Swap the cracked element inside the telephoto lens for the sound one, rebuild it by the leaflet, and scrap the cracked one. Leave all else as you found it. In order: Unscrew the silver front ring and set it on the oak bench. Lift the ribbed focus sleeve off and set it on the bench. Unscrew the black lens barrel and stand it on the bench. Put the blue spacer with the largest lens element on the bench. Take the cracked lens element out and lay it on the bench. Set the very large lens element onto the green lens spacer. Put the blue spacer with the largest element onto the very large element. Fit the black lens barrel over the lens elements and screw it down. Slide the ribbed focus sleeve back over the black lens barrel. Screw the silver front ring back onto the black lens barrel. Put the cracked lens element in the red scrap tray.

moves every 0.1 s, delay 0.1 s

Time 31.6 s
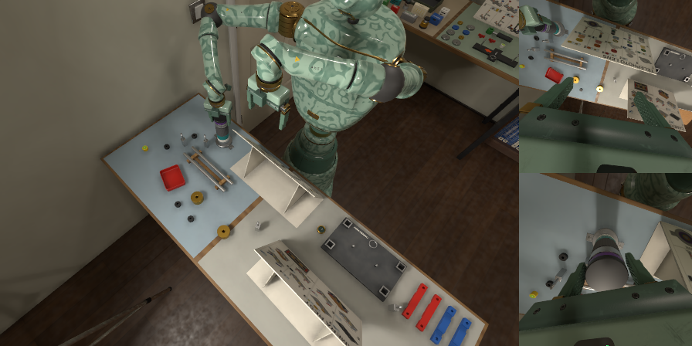C561 R455754452500600500594500465069e451669518 L504665386500600500576500435110e575623379

R500499500501555501500
R501499500500555500500
R501500501500555500500
R500500501501555500500
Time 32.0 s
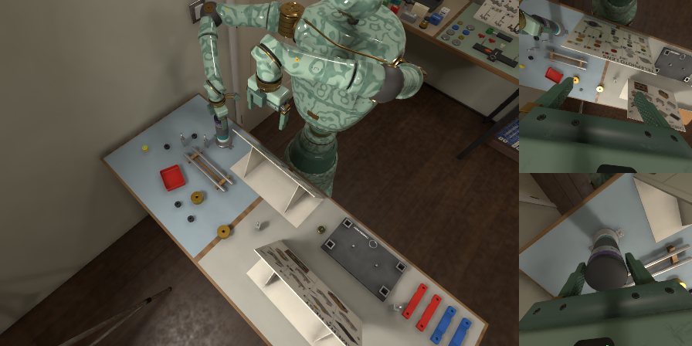C561 R455754452500600500538500408069e451667518 L504665386500600500576500435110e575623379

R500499500501555500500e500496497
R501499500501553500500
R501500500500544500500
R501500500500533500500
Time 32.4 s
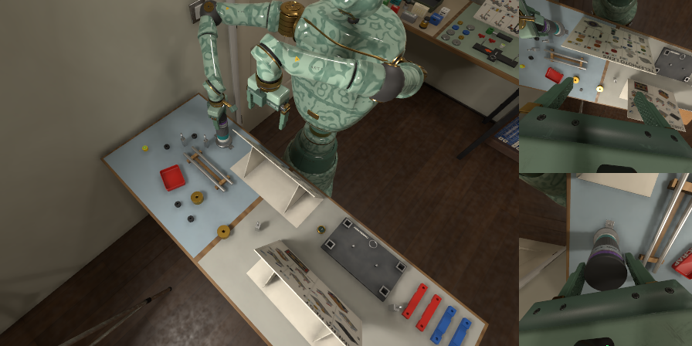C561 R455754452500600500459500409069e451666517 L504665386500600500576500435110e575623379

R500499500500519500500
hold
hold
R501500500500499500460
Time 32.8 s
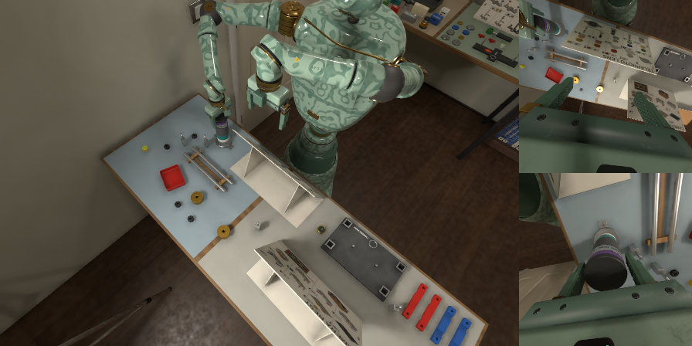C561 R455754452500600500432500426069e451666517 L504665386500600500576500435110e575623379

R501500500500500500460
R501500501500500500460
R501500501500500500490
R501500501500497500490
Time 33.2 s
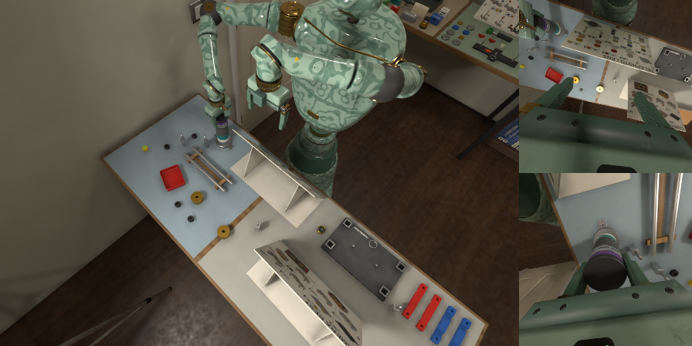C561 R455754452500600500433500426059e451666517 L504665386500600500576500435110e575623379

R501500501500481500490
R501500501500464500500e500500499
R501500501499453500500
R501500501499447500500
